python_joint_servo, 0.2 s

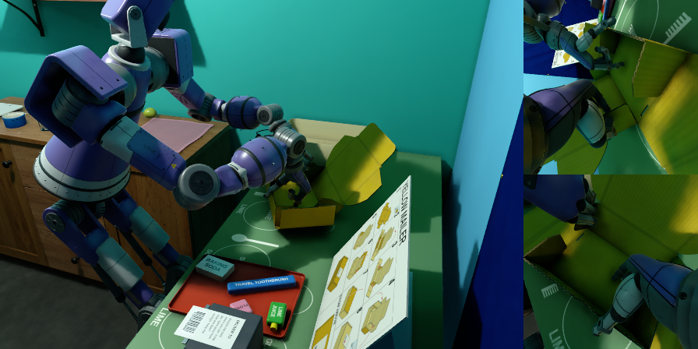R joints 76 1 -58 74 46 -88 32, 463 106 799, -50 -4 -86, 76 46 -46, 65, tips 15 -11 123, 15 94 126, 6 43 74, -10 40 66. L joints 26 48 -8 112 56 -45 -66, 514 276 826, 62 22 -75, -34 94 0, 0, tips 16 -38 106, 19 -52 108, 7 -45 62, -10 -43 55. Torso joints 412. Base. Camera 679 -955 1461, -23 85 -47, 97 25 -2
right.servo_j([1.327, 0.019, -1.015, 1.296, 0.804, -1.528, 0.564])
right.gripper.move(0.065)
right.move_thumb(0.015, -0.011, 0.123)
right.move_index(0.015, 0.094, 0.126)
right.move_middle(0.006, 0.043, 0.074)
right.move_ring(-0.010, 0.040, 0.066)
left.servo_j([0.462, 0.835, -0.140, 1.955, 0.974, -0.790, -1.146])
left.gripper.move(0.000)
left.move_thumb(0.016, -0.038, 0.106)
left.move_index(0.019, -0.052, 0.108)
left.move_middle(0.007, -0.045, 0.062)
left.move_ring(-0.010, -0.043, 0.055)
torso.move(0.412)
base.move(0.000, 0.000, 0.000)

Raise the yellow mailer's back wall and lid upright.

right.servo_j([1.325, 0.012, -1.023, 1.269, 0.797, -1.523, 0.562])
right.gripper.move(0.067)
right.move_thumb(0.017, -0.008, 0.123)
right.move_index(0.013, 0.104, 0.123)
right.move_middle(0.006, 0.044, 0.074)
right.move_ring(-0.010, 0.041, 0.065)
left.servo_j([0.435, 0.819, -0.130, 1.969, 0.922, -0.790, -1.109])
left.move_thumb(0.020, -0.055, 0.097)
left.move_index(0.023, -0.036, 0.095)
left.move_ring(-0.010, -0.043, 0.056)
